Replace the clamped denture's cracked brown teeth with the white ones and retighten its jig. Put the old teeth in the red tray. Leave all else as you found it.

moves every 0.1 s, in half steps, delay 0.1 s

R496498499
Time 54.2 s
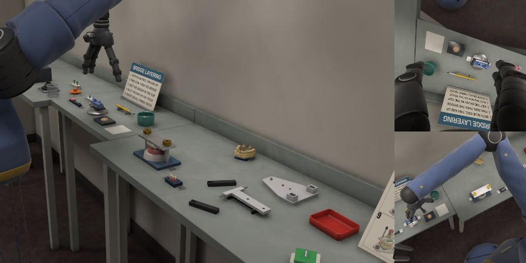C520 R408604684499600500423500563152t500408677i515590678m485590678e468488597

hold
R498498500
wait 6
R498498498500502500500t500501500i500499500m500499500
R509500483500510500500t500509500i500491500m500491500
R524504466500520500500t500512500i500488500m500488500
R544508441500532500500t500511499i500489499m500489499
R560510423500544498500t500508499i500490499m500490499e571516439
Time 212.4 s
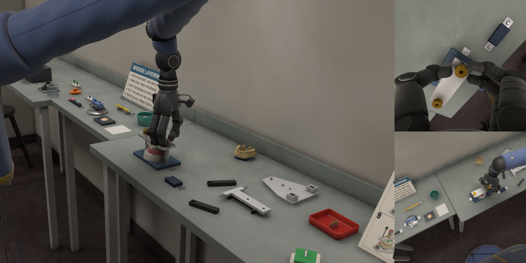C520 R480634579500600500467500405030t500473658i515525660m485525660e503501484

R496498501500404500500
R496498501500406500500
R496498501500404500500e496490501
R496498499500404500500
R496496499500404500500e493488503
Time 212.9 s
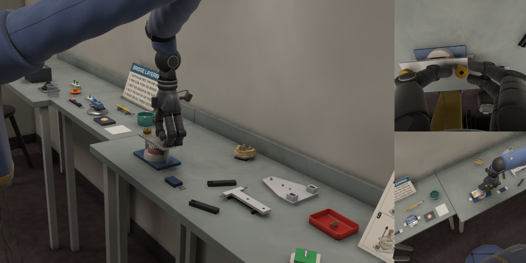C520 R479634579500600500555500417030t500473658i515525660m485525660e501497485

R496498497500404500500t500504500i500496500m500496500
R496498499500404500500t500505500i500495500
R496498499498406500500i500495500m500496500e493488505
R496498499500438498500t500503500i500495500m500496500
R496496499500478500500t500498500i500495500m500496500
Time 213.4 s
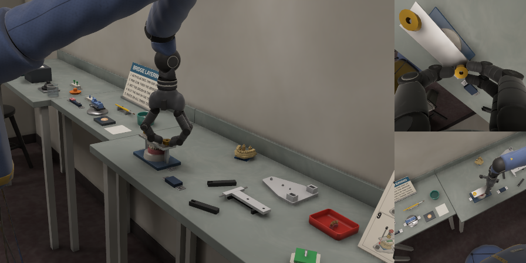C520 R479634578500600500600500490021t500477658i515521660m485521660e499493486

R498498500500496500500i500495500m500501500
R498498500t500501499i500499499m500499499
R496498499500504500500t500505498i500498498m500497498
R496498501500534500500t500506497i500497497m500495498e520538487
R496498501500570500500t500504498i500497498m500497499
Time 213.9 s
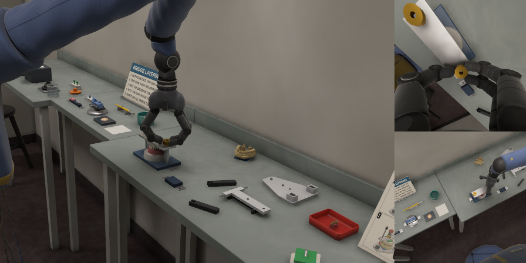C520 R479634578500600500600500491019t500478658i515518660m485520659e499493486

R498498502500590500500t500504499i500495498m500495499
R498496502500594498500
R498496502500596498500t500505498i500494498m500494498
R498498502500596500500e509520493
R500498502500596500500
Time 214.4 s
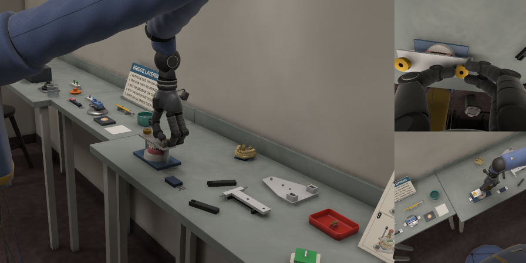C520 R479634579500600500558500419017t500479657i515517660m485519659e503501484

R498498500500596498500e507516493
R498498500502594498500
R498498500502594500500e505516493
R498498500500596500500
R498498500500596500500
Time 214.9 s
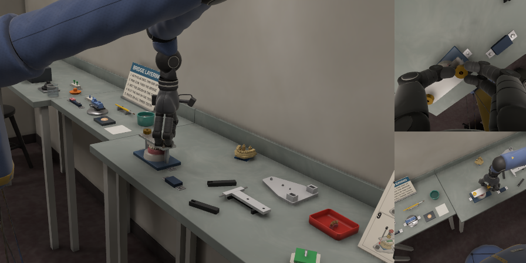C520 R480634579500600500472500404016t500479657i515517659m485519659e505505482

R498498500500594500500e507518493
R498498500500594498500
R498498500500592498500e498498498
R498498500500592500500e496492499
R498496500500594500500
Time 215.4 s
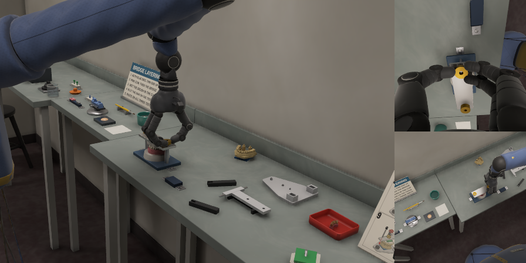C520 R480634578500600500407500462016t500479657i515516659m485519659e505507481

R498498500500592500500
R498498500500594500500e508516491
R496498499500596500500
R496498499500596498500e505514493
R496498499500594498500
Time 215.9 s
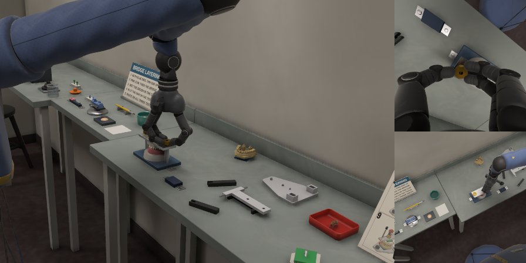C520 R480634578500600500413500550016t500479657i515516659m485519659e507510481

R496498499500594500500e505514493
R496498499502594500500
R496498499500594500500e505514495
R496498499500594500500
R496498501500594500500e505514495
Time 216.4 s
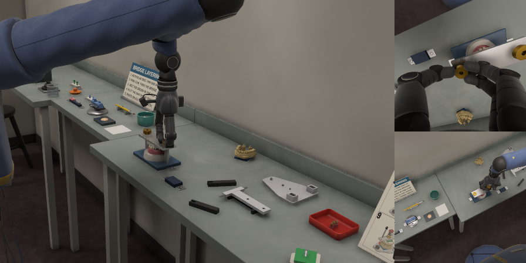C520 R479634578500600500485500599016t500479657i515516659m485519659e507513480

R496498501502594500500t500504499i500497499m500496498
R496498501500594500500t500501500i500499500m500499500e505512497
R496498499500594500500t500499500i500501500m500501500
R496498501500564498500t500498500i500502500m500502500
Rt500496500i500503500m500503500
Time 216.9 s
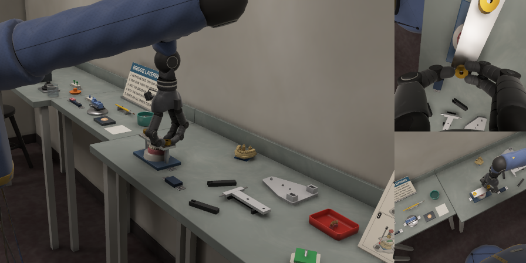C520 R479634578500600500566500575019t500478658i515518660m485520660e509516480

Rt500495500i500505500m500504500
R498498500500500500500t500497500i500507500m500505500
Ri500507500m500503500
R496496501500498500500t500500501i500503500
R496494501500486500500e494482497
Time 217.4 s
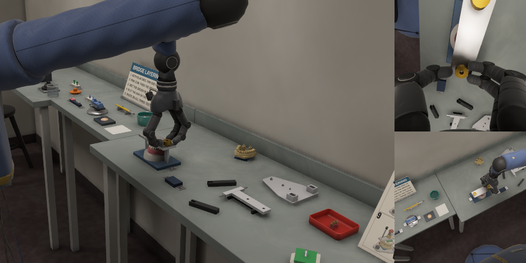C520 R479634578500600500570500572030t500473658i515526660m485525660e509516480

R498492500500472500500e486462500
R498492500500446500500e488466500
R498496500500422500500e495484495
R500498498500410500500
R502498498498408500500e496492497
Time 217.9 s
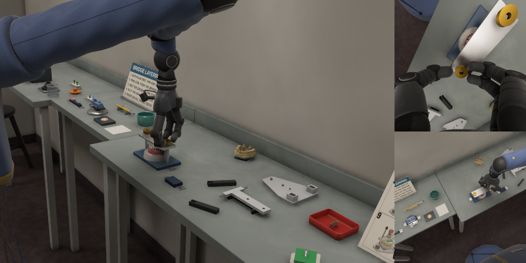C520 R479634578500600500527500596030t500474659i515526660m485525660e506509481

R500496500498410500500
R498496502500410500500e496490499
R498498502500408500500
R500498502500410500500e503508496
R500498502498412500500
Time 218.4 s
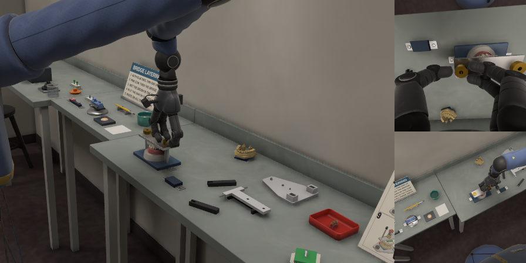C520 R480634578500600500443500582030t500474659i515526660m485525660e505506481

R500498500498410500500
R498496502500410500500
R498496502500410500500e496492499
R498498502500408500500
R497496504500408498500e495490503
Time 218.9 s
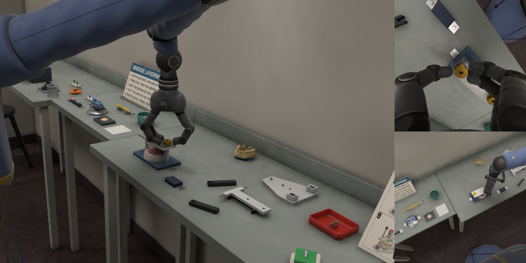C520 R480634578500600500401500510030t500474659i515526660m485525660e505506481

R497498504500408498500
R497498504500408500500e495490503
R498498502498408500500
R498496502498406500500e495488503
R495496503500404500500
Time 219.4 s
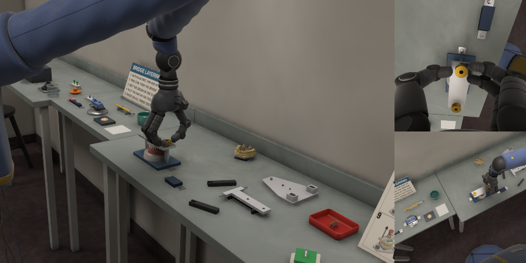C520 R480634578500600500430500429030t500474659i515526660m485525660e503502483

R495496503500404500500e496488501
R496498501500404500500
R494498501500404500500e495490503
R494498499500404500500
R496496499500404500500e493488503
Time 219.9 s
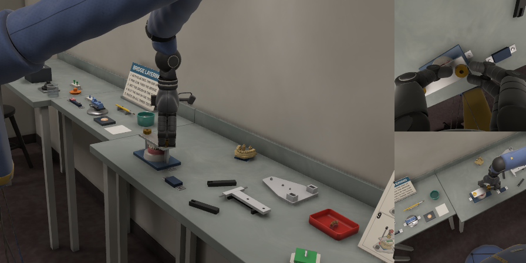C520 R479634579500600500515500401030t500474659i515526660m485525660e501498485

R496498499500406500500
R496498501500406500500
R496498499500404498500t500502500e491488505
R496498499500404498500t500506500i500495500m500495500
R496498499498404500500
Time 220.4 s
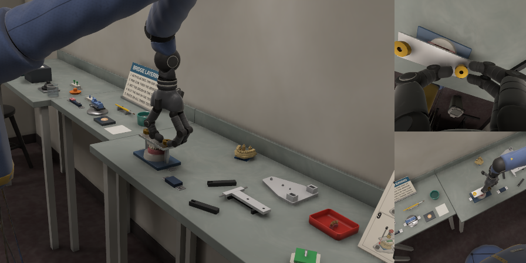C520 R479634579500600500588500452028t500475659i515525660m485525660e499494486

R496498497498422500500i500495500e495490503
R496498499500462500500t500498500i500495500m500495500
Ri500495500m500501500
Rt500499499i500499500m500499500
Rt500503498i500498499m500498499
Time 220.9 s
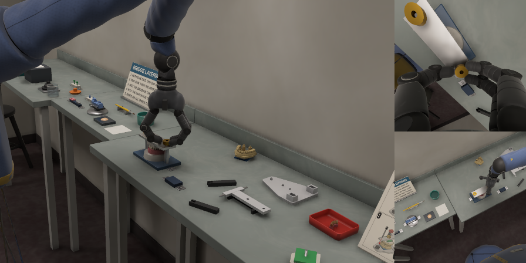C520 R479634578500600500600500495021t500477659i515519660m485520660e498491487

R496498501500518500500t500506497i500497497m500495498e516528489
R498498502500556500500t500503499i500498499m500497499e525550482
R498498502500584500500t500502499i500497498m500496498
R498496502500594500500t500503499
R498498502500594500500t500504498i500496498m500495498e511520494
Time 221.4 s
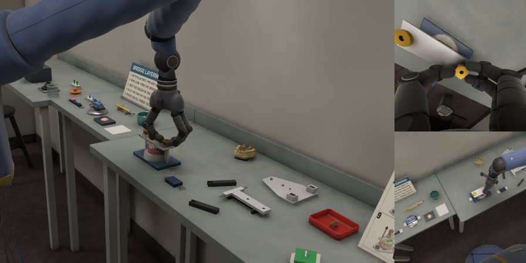C520 R479634579500600500582500443018t500479657i515519660m485520660e502499484

R500498502500594498500t500505498
R500498502500594498500e507514497
R500496500500594500500t500506498i500494498m500494498
R498496500500594500500
R498498500500594498500e509520493
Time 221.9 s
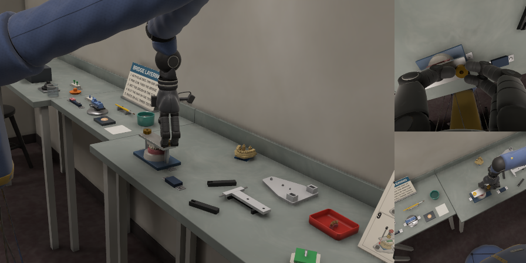C520 R480634579500600500515500401017t500479657i515518660m485519660e503502484

R498498500500594498500e507514493
R498498500500596500500
R498498500500594500500e508516491
R498498498500594500500
R498498498500594500500e505516493
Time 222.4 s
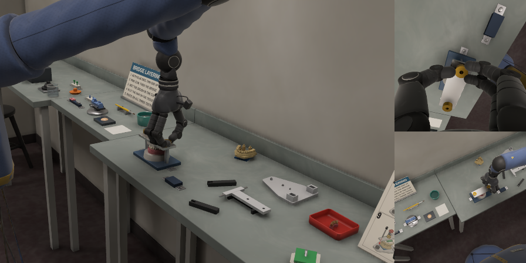C520 R480634579500600500431500427016t500479657i515518660m485519660e505506482

R498498498500596500500
R496498499500594498500e503504496
R496498499500592498500e498494500
R496498499500592500500
R496498499500592500500e508516491
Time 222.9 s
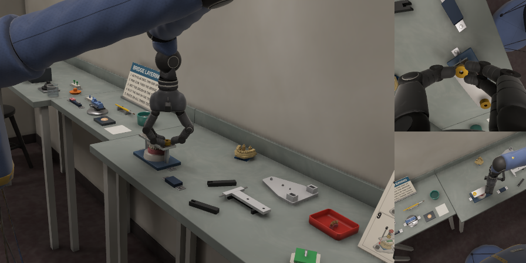C520 R480634578500600500400500509016t500479658i515517660m485519660e505507481

R496498497500592500500e505512493
R496498499500594500500
R496498499500594500500e508518491
R496498499502594500500
R494498499502594500500e503512492
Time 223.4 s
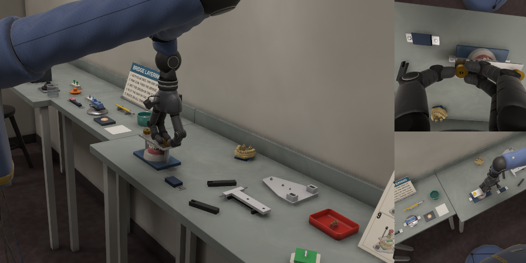C520 R480634578500600500445500583016t500479658i515517660m485519660e506510480

R494498499500594500500
R494498501500594500500
R496498501500594500500t500505498i500496498m500494497e505516495
R496498501500594500500t500502499i500498499m500497499
R496498501500596498500t500499500i500501500m500501500e504512499
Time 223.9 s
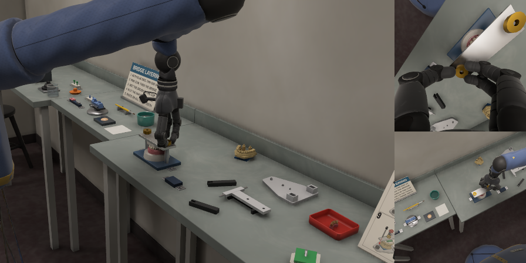C520 R479634578500600500531500595016t500480658i515518660m485519660e508513480

R496498501500576498500t500498500i500502500m500502500
R496498501500538500500t500497500i500503500m500503500
Rt500496500i500504500m500504500
R498498500i500506500m500504500
Ri500505500
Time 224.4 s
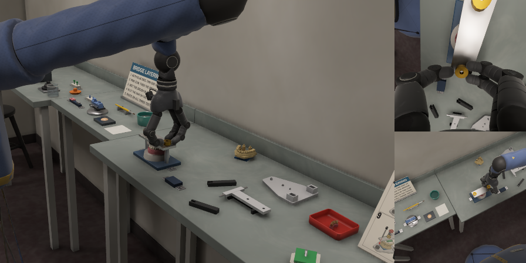C520 R479634578500600500569500572025t500475658i515522660m485523660e508515480

Rt500498501i500503500
R498496502500494500500
R498496500500478500500
R498496500500456500500
R498496500500430500500e497492495
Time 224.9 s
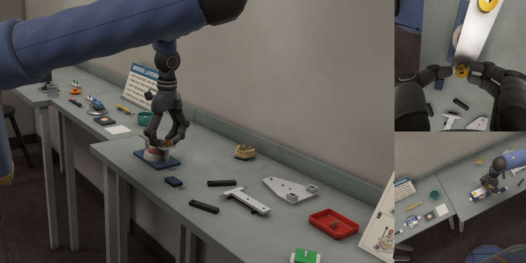C520 R479634578500600500560500580030t500473659i515525660m485525660e508515480

R498496500500414500500
R498496500500408500500e496492497
R500498500500408500500
R500498500500408498500e496490497
R500498500500410498500
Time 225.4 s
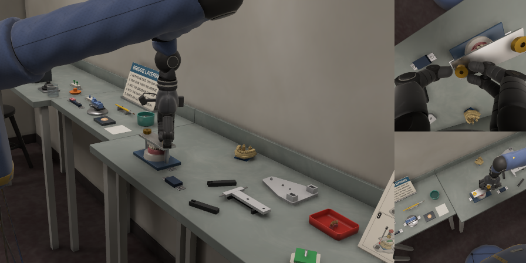C520 R479634577500600500481500598030t500473659i515525660m485526660e507512480

R500496502498408500500
R500498502498408500500e498492502
R500498502500408500500
R498496502500408500500e496490499
R498496502500408500500
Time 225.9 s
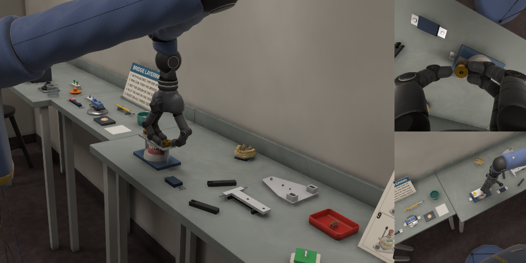C520 R480634578500600500412500547030t500473659i515525660m485526660e506509480

R497496504500408500500
R498498502498410500500e495490503
R498498502498410500500
R497498504500408500500e495488503
R497496504500408500500
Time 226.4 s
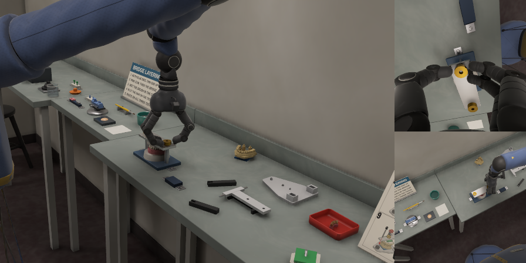C520 R480634578500600500408499462030t500473659i515525660m485526660e505506482

R496496501500408498500
R496498501500406498500e496492501
R496498501500406500500
R495498503498406500500e497492504
R496498501498404500500e495488505
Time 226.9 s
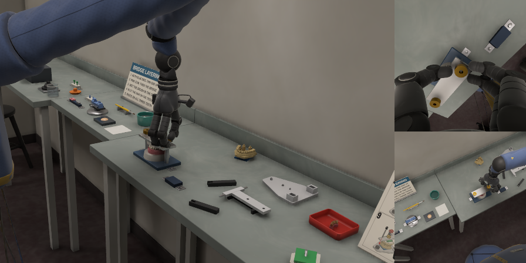C520 R480634579500600500472500404030t500473659i515525660m485526660e503502483

R496498501500402500500
R496498501500404500500e494488501
R496498499500406500500
R494496499500406500500t500506500i500495500m500495500e493488503
R496496499500406500500
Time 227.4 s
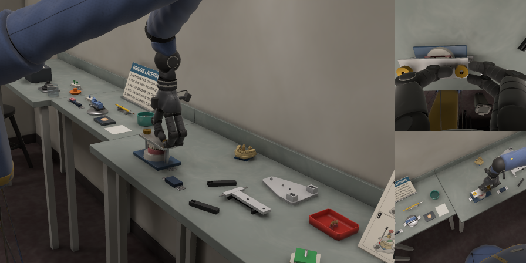C520 R479634579500600500560500420030t500473659i515525660m485525660e501498485

R496498499500416500500i500495500m500495500
R496500499500452500500t500503500i500495500m500495500
R498498500500484500500t500497500i500495500m500500499
Rt500500499i500498499m500498499
Rt500505496i500496497m500496497
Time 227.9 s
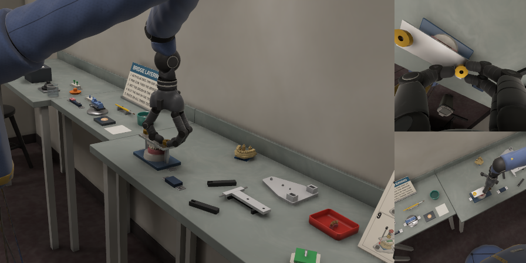C520 R479634578500600500591500458020t500477659i515519661m485520660e500496485

R496498501500510500500i500495497m500494498
R498496502500544498500t500507497i500494497m500493498e502504500
R498496502500578498500
R497496504500592500500t500507497i500494497e509516495
R500496502500594500500t500508497i500492497m500493497
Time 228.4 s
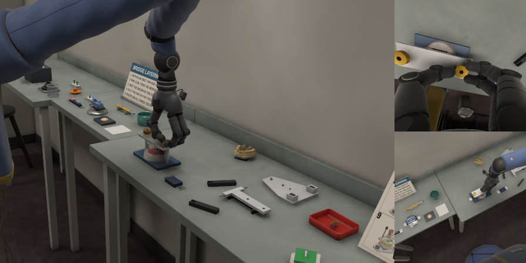C520 R479634579500600500566500425017t500479658i515518660m485518660e501497485

R500496502500592500500t500509496m500492496e507516493
R500498502500594500500
R500498500500594500500t500510495i500491496m500491496e507518493
R500498500500592500500
R500498500500594498500e510518491
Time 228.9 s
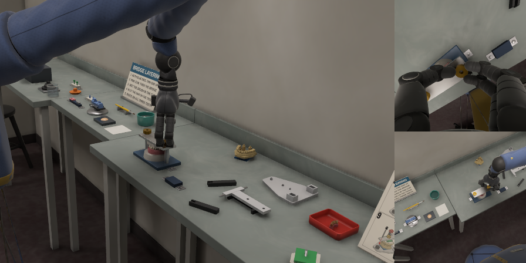C520 R480634579500600500483500401016t500480658i515518660m485518659e503501484

R500496500500594498500
R498498498500594500500e508516491
R498498498500594500500
R498498498500594500500e508518491
R498498498502592500500
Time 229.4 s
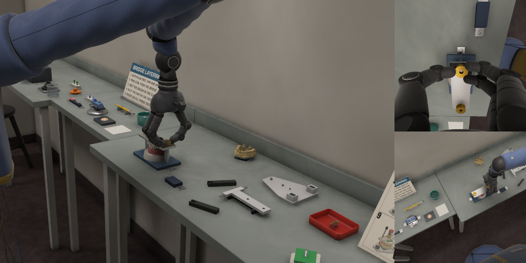C520 R480634578500600500412500452016t500480658i515518660m485518659e504505483

R498498498500592500500e506514491
R496498497500594500500
R496498497500594500500e505514495
R496498497500592500500
R494498497500594500500
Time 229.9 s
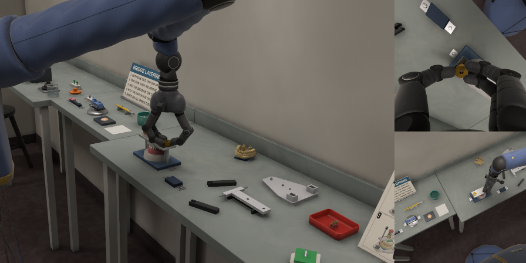C520 R480634578500600500408500539016t500480658i515518660m485518660e506508481

R494498497502594500500e506518489
R494498497502594500500
R494498499500592500500e505514495
R494498499500592500500
R494498499500586500500e505514495
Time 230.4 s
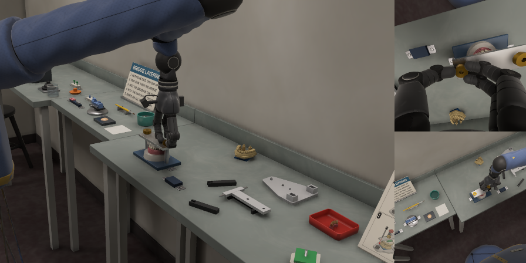C520 R480634578500600500473500596016t500480658i515518660m485518660e507512480

R494498499500578500500
R494498501500566498500
R494498501500550498500e503508496
R496498499500528500500t500509497i500493497m500489495
R498498500
